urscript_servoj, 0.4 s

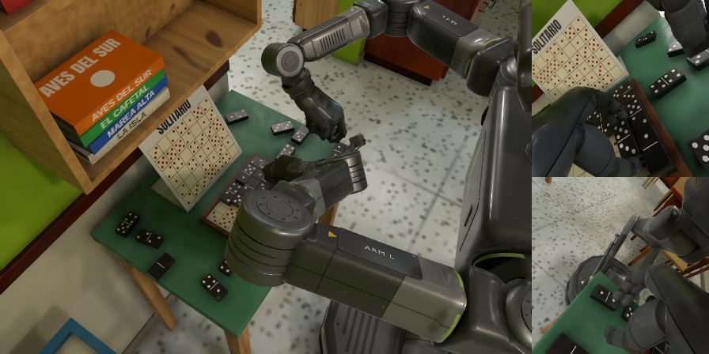R joints 92 43 -89 96 116 -106 -119, 401 -211 68, -1 0 -100, -100 9 1, 36, tips 15 21 124, 24 72 126, 7 73 126, -10 40 66, -22 39 60. L joints 111 5 -122 117 38 -71 117, 442 -58 33, 15 -4 -99, -96 25 -15, 51, tips 15 -11 124, 24 -77 125, 6 -77 125, -10 -43 56, -22 -41 51. Torso joints 185. Base. Camera 301 473 877, 19 -53 -83, -94 -34 0
servoj([1.6015, 0.7537, -1.5493, 1.6719, 2.0315, -1.8511, -2.0695]) # right
rq_move(159) # right
set_thumb([0.015, 0.021, 0.124]) # right
set_index([0.024, 0.072, 0.126]) # right
set_middle([0.007, 0.073, 0.126]) # right
set_ring([-0.010, 0.040, 0.066]) # right
set_little([-0.022, 0.039, 0.060]) # right
servoj([1.9379, 0.0959, -2.1226, 2.0437, 0.6595, -1.2453, 2.0445]) # left
rq_move(119) # left
set_thumb([0.015, -0.011, 0.124]) # left
set_index([0.024, -0.077, 0.125]) # left
set_middle([0.006, -0.077, 0.125]) # left
set_ring([-0.010, -0.043, 0.056]) # left
set_little([-0.022, -0.041, 0.051]) # left
set_torso([0.185])
set_base([0.000, 0.000, 0.0000])

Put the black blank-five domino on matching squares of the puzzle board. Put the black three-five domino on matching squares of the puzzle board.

servoj([1.6014, 0.7548, -1.5497, 1.6758, 2.0277, -1.8482, -2.0696]) # right
set_thumb([0.015, 0.021, 0.125]) # right
set_little([-0.021, 0.039, 0.060]) # right
servoj([1.8946, 0.1118, -2.0919, 2.0343, 0.6423, -1.2703, 2.0079]) # left
rq_move(158) # left
set_thumb([0.016, -0.026, 0.123]) # left
set_index([0.024, -0.070, 0.124]) # left
set_middle([0.006, -0.069, 0.123]) # left
set_ring([-0.010, -0.043, 0.055]) # left
set_little([-0.021, -0.041, 0.052]) # left
set_torso([0.186])
set_base([0.000, 0.000, 0.0001])
